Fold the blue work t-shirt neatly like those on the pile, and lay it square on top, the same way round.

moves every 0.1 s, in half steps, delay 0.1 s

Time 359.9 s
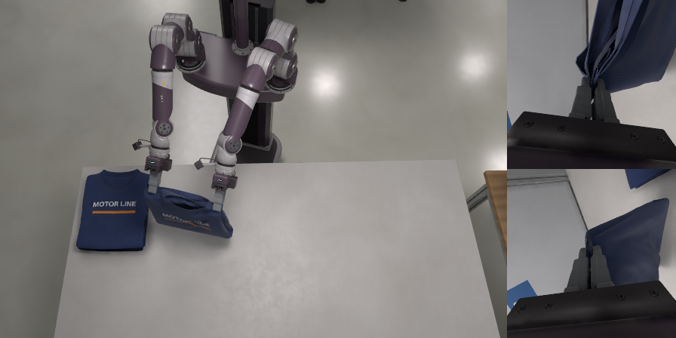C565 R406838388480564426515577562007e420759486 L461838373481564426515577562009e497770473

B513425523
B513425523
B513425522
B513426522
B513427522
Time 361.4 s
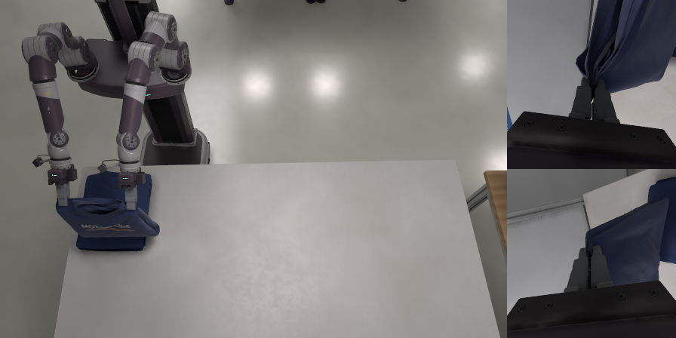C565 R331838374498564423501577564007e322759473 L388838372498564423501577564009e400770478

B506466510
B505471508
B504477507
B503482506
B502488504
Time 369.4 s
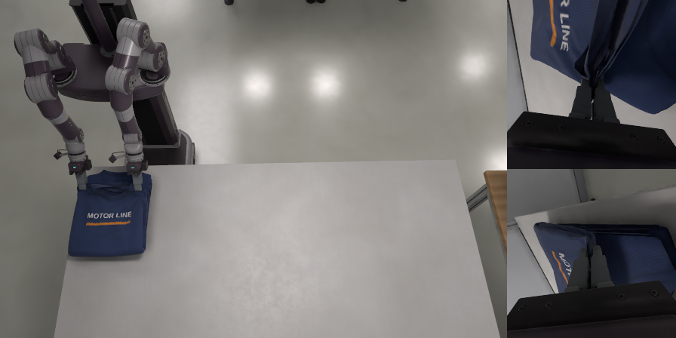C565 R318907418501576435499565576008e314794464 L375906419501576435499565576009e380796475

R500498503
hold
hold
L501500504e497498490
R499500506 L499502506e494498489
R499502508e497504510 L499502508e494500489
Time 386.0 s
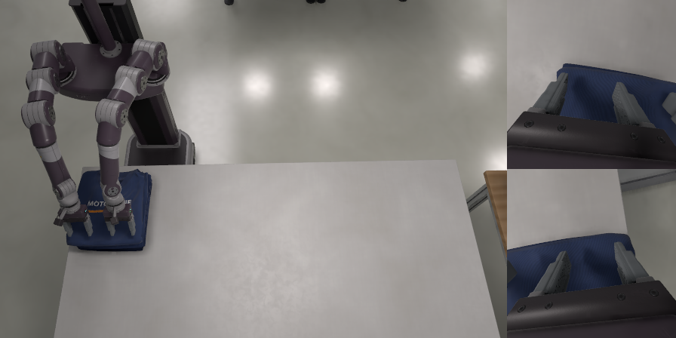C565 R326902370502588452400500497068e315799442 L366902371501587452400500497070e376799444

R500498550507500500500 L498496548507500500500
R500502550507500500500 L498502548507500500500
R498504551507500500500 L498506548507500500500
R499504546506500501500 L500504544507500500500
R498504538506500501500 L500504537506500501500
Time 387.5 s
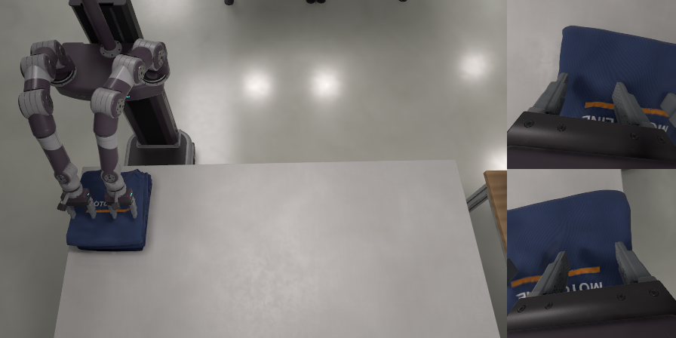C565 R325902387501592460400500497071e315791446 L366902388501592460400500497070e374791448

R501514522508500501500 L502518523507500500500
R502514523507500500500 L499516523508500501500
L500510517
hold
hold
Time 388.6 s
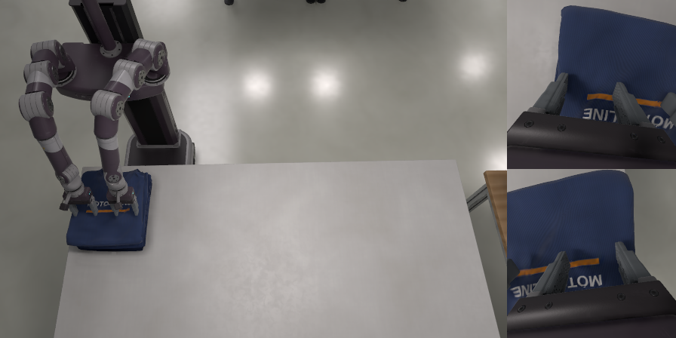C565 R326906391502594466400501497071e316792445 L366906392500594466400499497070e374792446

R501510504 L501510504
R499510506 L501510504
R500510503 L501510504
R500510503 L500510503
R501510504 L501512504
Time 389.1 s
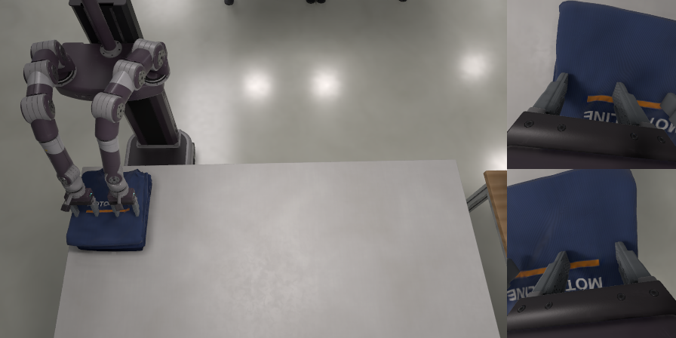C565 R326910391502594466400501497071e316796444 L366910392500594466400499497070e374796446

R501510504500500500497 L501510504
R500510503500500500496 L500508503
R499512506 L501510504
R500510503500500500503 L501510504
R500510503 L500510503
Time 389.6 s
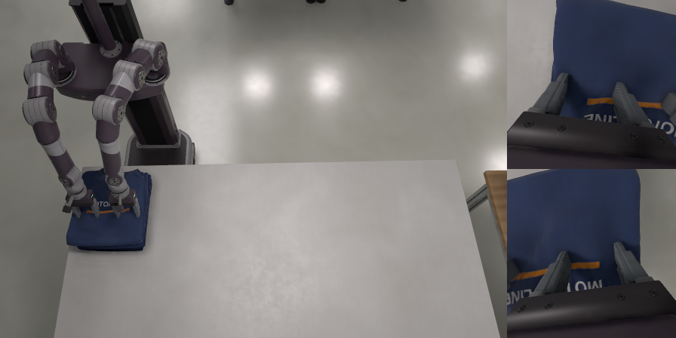C565 R326913391502594466400501497067e316799444 L366913392501594466400499497070e374798445

R499510506 L501510504
R499512506 L501510504
R499516506 L501512502
R500498503 L500498503
R500498503 L501496504
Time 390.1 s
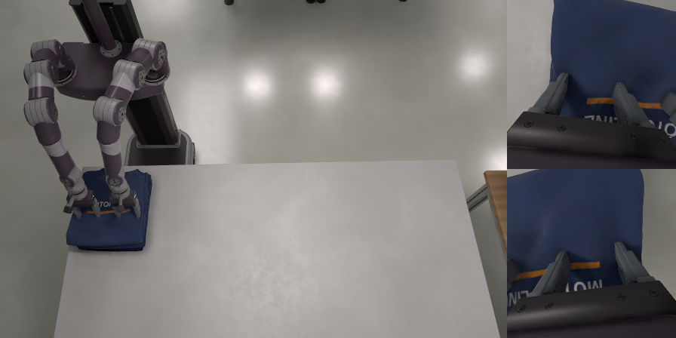C565 R326914391501594465400500497069e317799444 L366915393501594465400500497070e374800445

R500502503
L502500503500500500500
L501500504
hold
R499500506 L501500504
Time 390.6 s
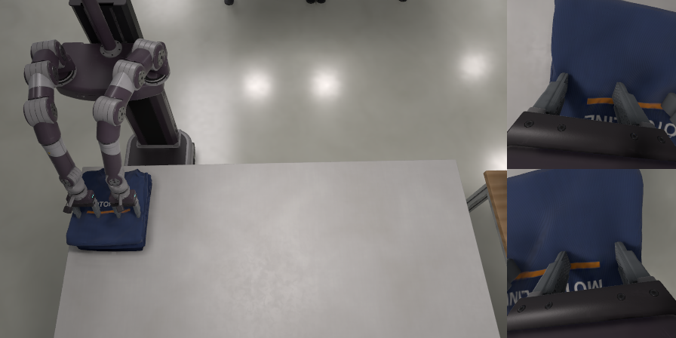C565 R326914391502594466400501497070e316799444 L366914393501594466400500497070e374799445

R500488510501500502500 L502488509502500499500
R499474516 L502474513504500499500
R501466524506500501500 L501466522506500501500
R501466534508500501500 L501464534507500500500
R498472548510500500500 L500470550510500500500
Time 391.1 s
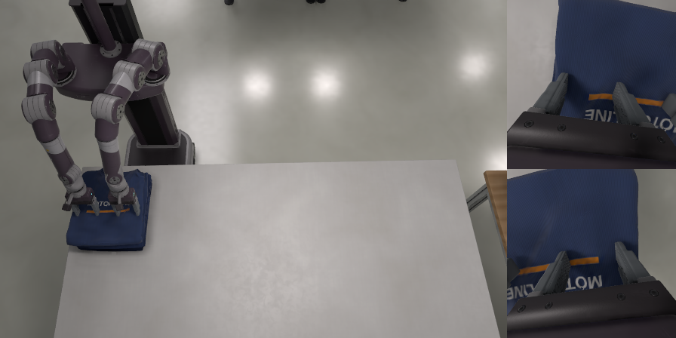C565 R326909393501595467400500497070e317794445 L366910394501595468400500497070e374794446

R498478561513500501500 L498480561513500501500
R497490567513500501500 L497490567513500501500
R497502567513500501500 L499502566513500501500
R497510557513500501500 L499510556513500501500
R498516544510500500500 L500516544510500500500
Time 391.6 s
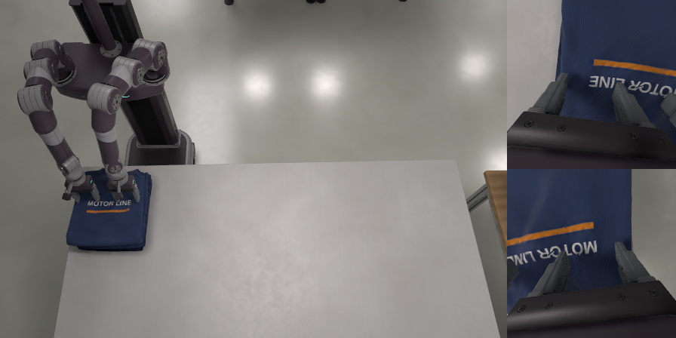C565 R325905409500598478400500497070e318786447 L365906409501598478400500497070e373786449

R498516531507500500500 L499514533507500500500
R499510523 L499510523
R501504514503500500500 L499504513
L500502507
hold
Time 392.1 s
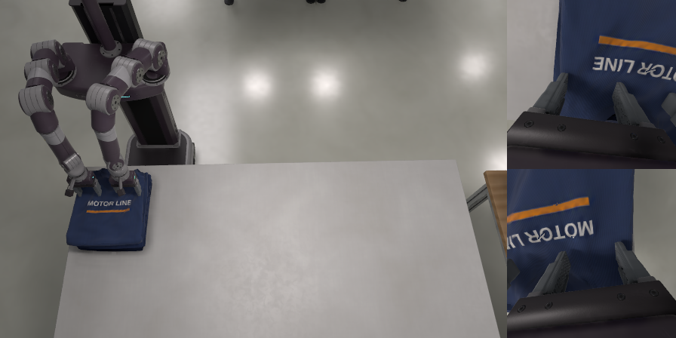C565 R325908414500599483400500497070e318787447 L365908415501598482400501497070e372787449

hold
hold
R500502503 L500502503
R501506504 L501506504
R501508504 L501508504
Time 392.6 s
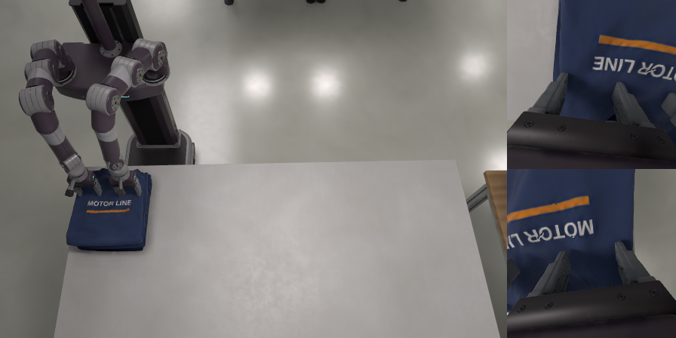C565 R325909414500599483400500497070e318787447 L365909415501598482400501497070e372787449

R501510504 L500508503
R498510504 L500508503
R498508504 L501508504
R500508503 L501508504500500500500
R501508504 L500508503
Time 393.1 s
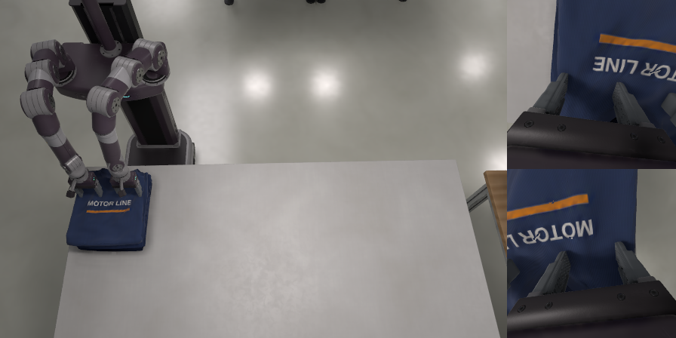C565 R325912414500599483400500497070e318790446 L365912415501598483400501497070e372790448

R501508504 L500508503
R500508503 L502508503
R501508504 L502508503
R500508503 L500508503
R501508504 L500508503
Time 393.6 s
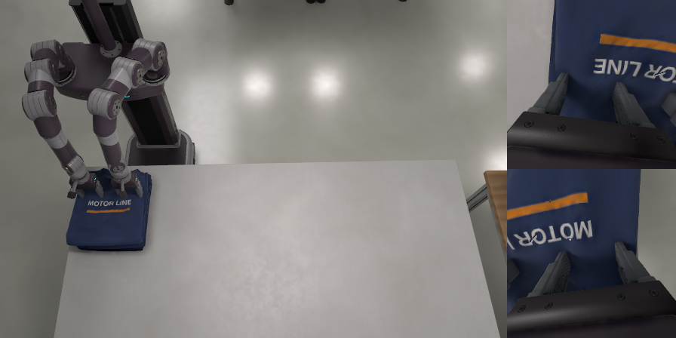C565 R325914414500599483400500497070e318792446 L365914415501598483400501497070e372792448

R500510503 L501508504
R500510503 L500508503
R498510504 L500508503
R500500503 L501498504
hold
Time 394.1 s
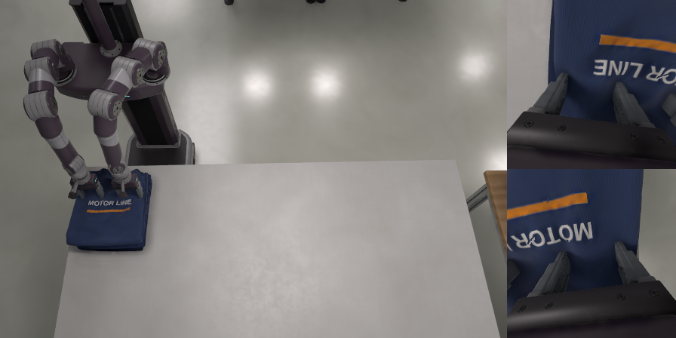C565 R325915414500599483400499497070e319793446 L365915415501598483400501497070e371793448

hold
hold
hold
hold
R495488504499500498497 L502486503501500502497
R492472506 L502470506
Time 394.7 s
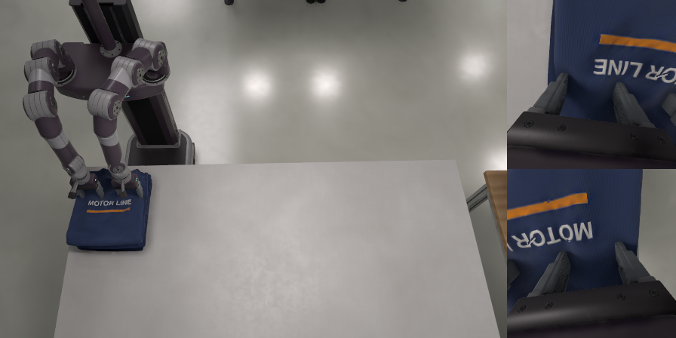C565 R325914414500599483400499497067e318792446 L366914415501598483400500497070e372792448

R493462508 L503460510
R495458516500500500497 L505458516500500500495
R497460530 L504462529
R498468544 L501468542500500500497
R499478556 L499478553
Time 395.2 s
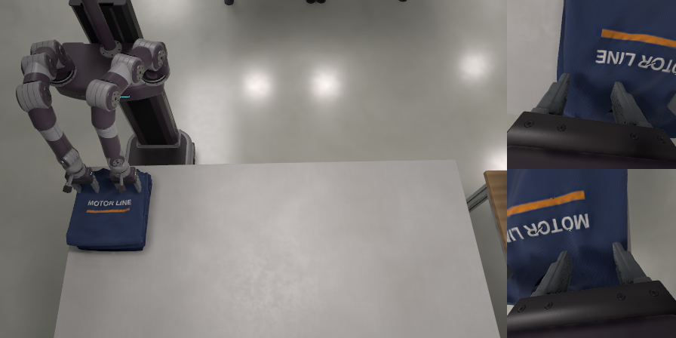C565 R324904418500598483400500497064e317782451 L366904419500599483400500497062e373782452

R498486561500500500496 L498486561
R499494563 L499494563
R498498558 L500498557500500500497
R498502548 L500502547
R498502538 L498502538
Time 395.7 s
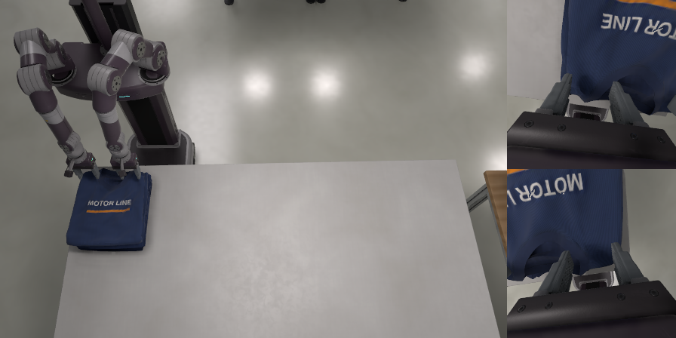C565 R323902433500598482400500497060e316781464 L366902434500598482400500497059e373780465

R500500527 L500500527
R499500518 L500500517
L500500510
hold
hold
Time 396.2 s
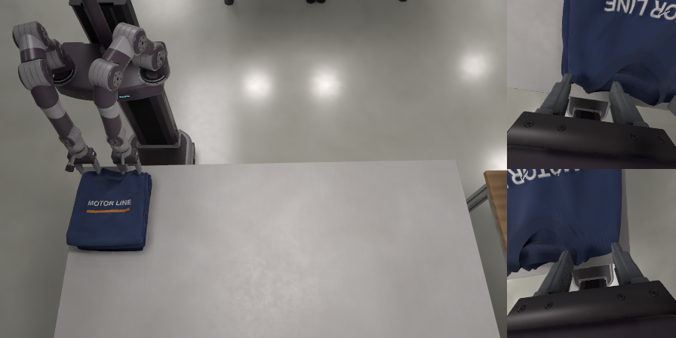C565 R323903436500598482400500497060e315781468 L366903437500598483400500497059e373780468

hold
hold
hold
R500498500
hold
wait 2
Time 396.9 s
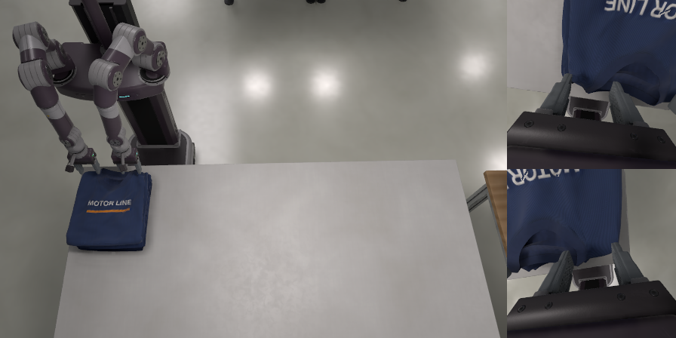C565 R323903436500598483400500497060e315781467 L366903437500599483400500497059e373780468

R500500503 L500500503
R500504503 L500504503
R500510503 L498510501
R500516503 L498516501
R498518501 L498518501
R498516501 L497518502
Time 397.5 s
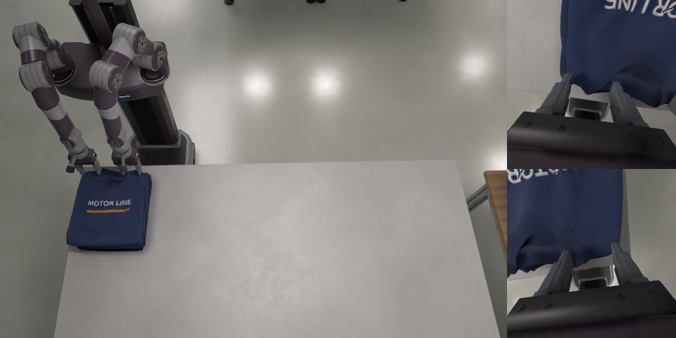C565 R323905436500598482400500497060e315783467 L365905437500599483400500497059e373782467

R500508503
L500502503
hold
hold
R501500502 L501500502
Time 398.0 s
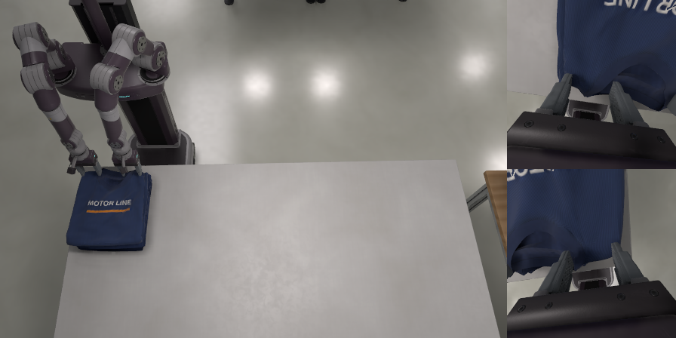C565 R323907436500598482400500497060e315785467 L365907437500599483400500497059e373785467

R501504502 L501504502
R500508503 L501508502
R500510503 L500510503
R498510501 L500510503
R500510503 L500508503
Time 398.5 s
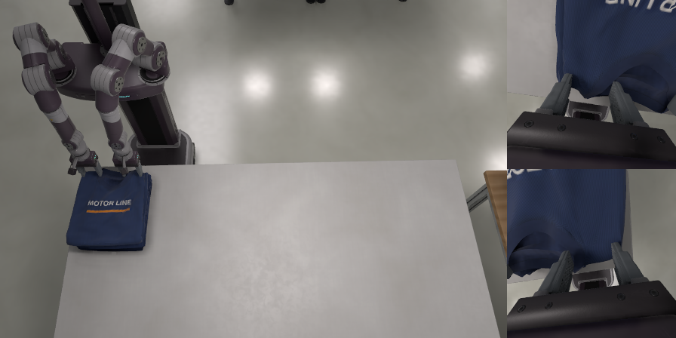C565 R323909436500598482400500497060e315787467 L365909437500599483400500497059e373786467

R501510502 L501508502
R501510502 L500510500
R500510503500500500497 L500510500
R500508503500500500509 L500510503
R501508502 L501510504
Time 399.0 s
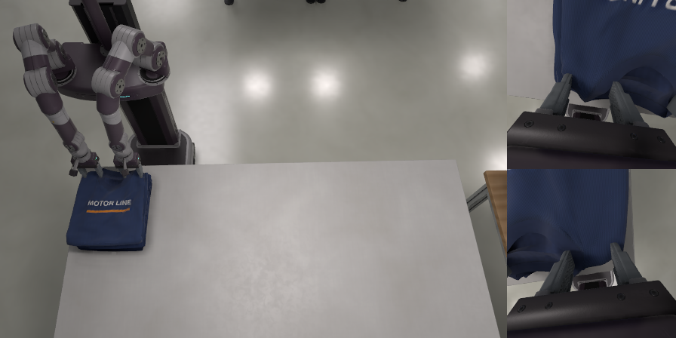C565 R323913436500599483400500497059e315790467 L365913437500599483400500497059e372790467

R501510502 L500508503
R500510503 L501510502
R498510501 L501510502
R500510500 L500510500
R500510503 L498510501
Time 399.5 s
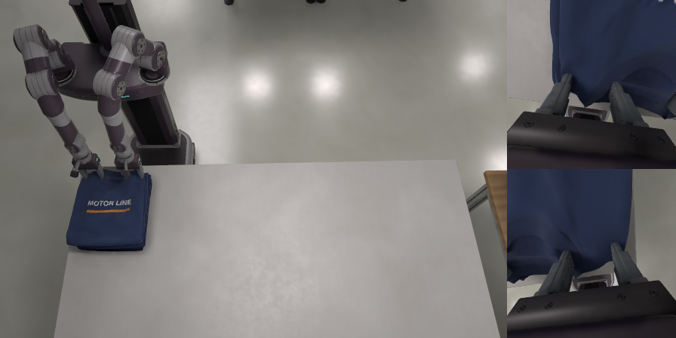C565 R323915436500598483400500497059e315793467 L365915437500599483400500497059e373792467

R500510503 L498510501
R500498500 L501498502
hold
R500502500
hold
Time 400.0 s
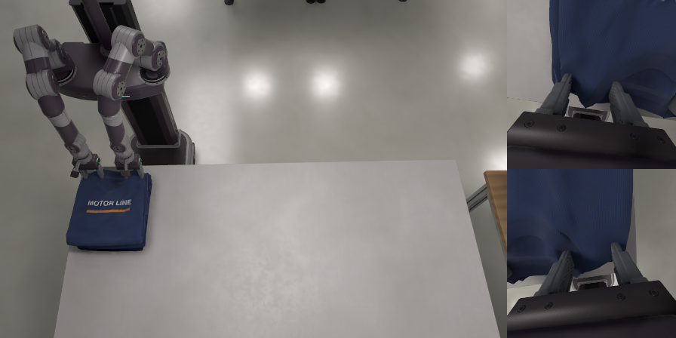C565 R323916436500598483400500497059e315793467 L365916437501599483400500497059e372793467

hold
hold
R500490503 L498490501
R500478503499500498500 L498478501498498501500
R500468500 L500468500
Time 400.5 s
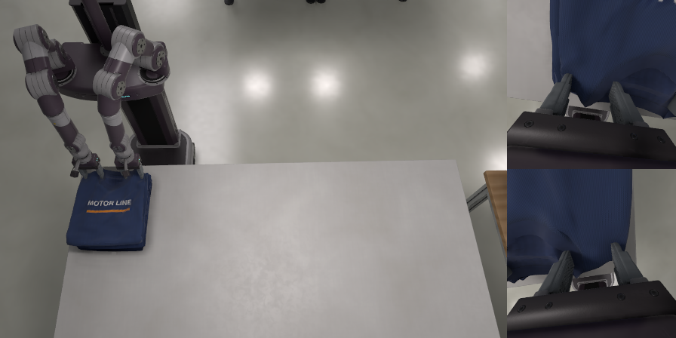C565 R323914436500598483400500497059e315793467 L365914437501598483400500497059e372792467

R501462502 L501462502497500500500
R501464502498500501500 L501464502
R501472502 L500472503
R500480500 L500480503
R500488500 L501488502
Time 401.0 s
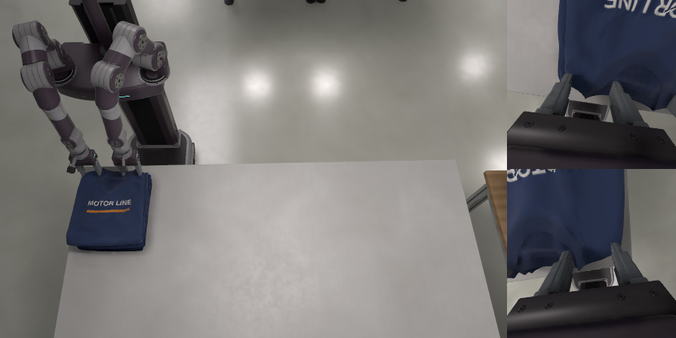C565 R323906436501598481400500497059e315784468 L365906437501598481400500497059e373784469

R498494501
R500498503 L500498503
R500500503499500498500
hold
R500498503
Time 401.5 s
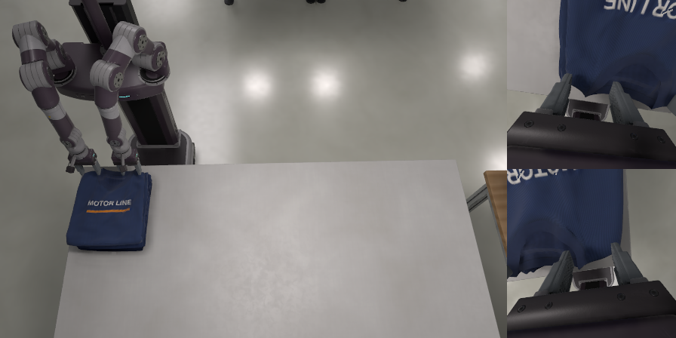C565 R323905436501598481400501497059e315784469 L365905437501598481400500497059e373783469

hold
L501498502
R501494502 L501494502497500500500
R500486503498500501500 L504486502496500501500
R498474504494500502500 L505476504494500499500
R495466504490500500500 L508466504492500499500
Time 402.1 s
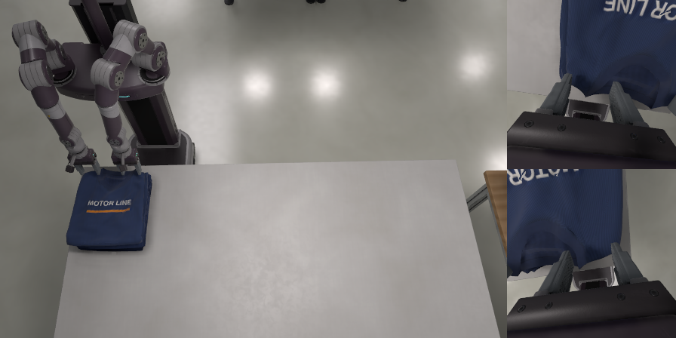C565 R323903436501598480400500497059e314781471 L365903437500598479400500497059e374781472

R492452503489500498500 L512452503490500500500
R492442503487500499500 L515442504487500499500
R491438502487500502500 L517438503484500499500
R492438499486500501500 L517438503484500499500
R492438496483502500500 L517438500484500499500
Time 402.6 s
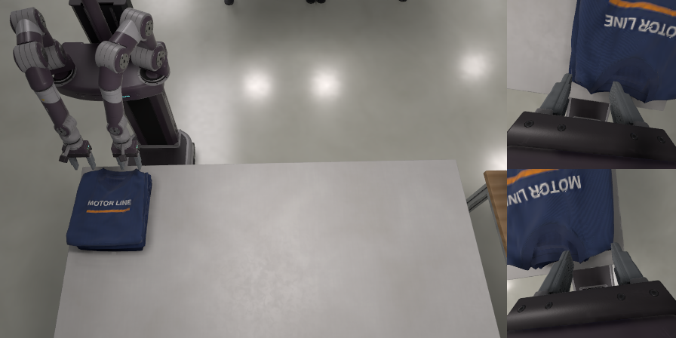C565 R321891436501595470400500497059e310774483 L368891438501595470400500497059e379774483

R491440494483502500500e482472553 L517440500483500497500
R491446494486500501500e490464530 L516444498483500497500e516468543
R490454497486500501500e493464520 L512452496484500499500e509466523
R491456494486500501500e497462510 L511454492484500499500
R490452493484500502500e497458510 L514450492483500500500e502482509
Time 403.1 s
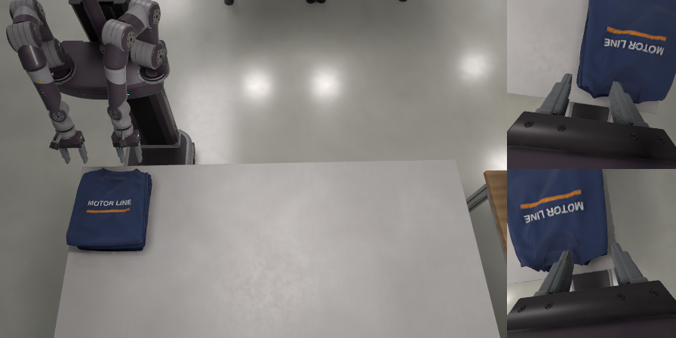C565 R318875435501589455400500497059e306764495 L373875437501589455400500497059e385764497

R487440489481500501500e495454514 L516438491480500500500e507450512
R486438491480500500500 L518436491480500500500
R484436489479500498500 L518436491477500499500
R483438490480500500500 L520438490477498499500
R483440487480502500500 L521438487479498498500
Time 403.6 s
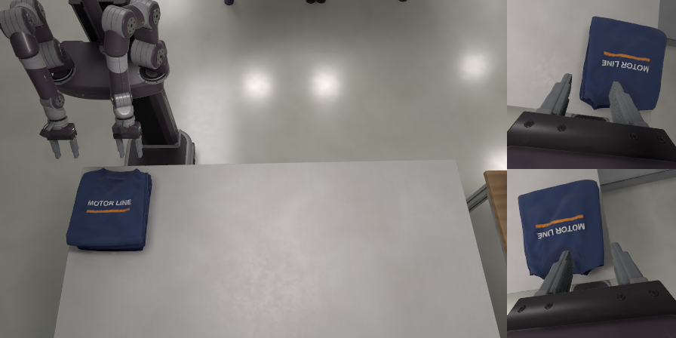C565 R315859432502580439400500497059e304752501 L378860435501579439400500497059e387752502

R486450488483502500500 L518448487483500497500
R487460489486500501500 L514460489487500499500
R490472493490500500500 L510472493490500500500
R495484496494500502500 L506484498
L502492499
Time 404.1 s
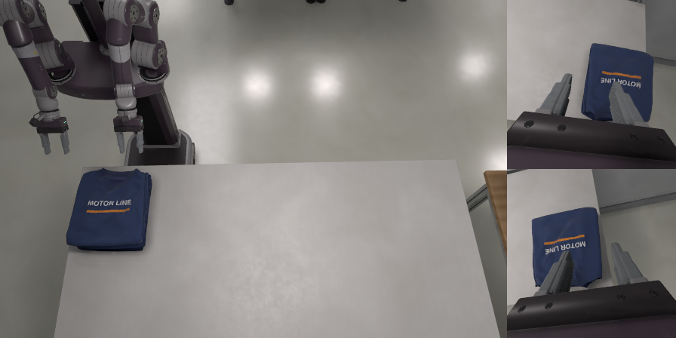C565 R312849430502572430400501497059e302748504 L381849432502571430400500497059e389748506

R500498500
hold
hold
L501500502
hold
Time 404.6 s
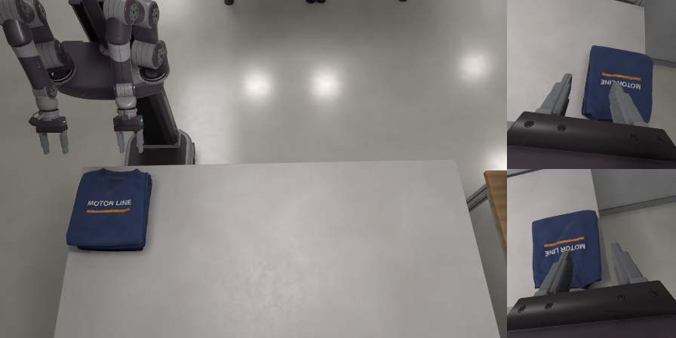C565 R312848429502571429400499497059e302748504 L381848432502571429400500497059e389747506

hold
hold
hold
hold
hold
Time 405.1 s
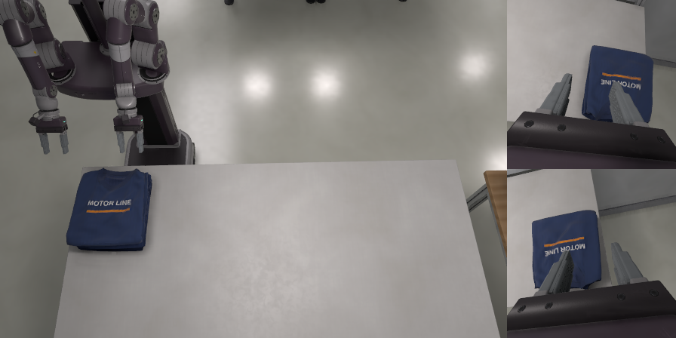C565 R312848430502571429400499497059e302748504 L381848432502571429400500497059e389747506

done
